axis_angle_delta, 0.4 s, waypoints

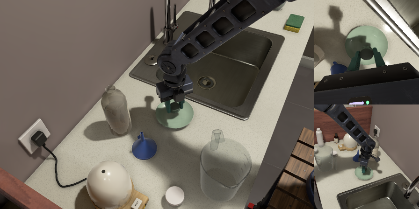R 711 -20 50, 0 0 -100, -56 -83 0, 37. Camera 377 486 801, 40 -49 -77, -82 -58 -5

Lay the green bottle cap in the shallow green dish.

position: 0.0 0.0 -2.2; gripper: 0.0
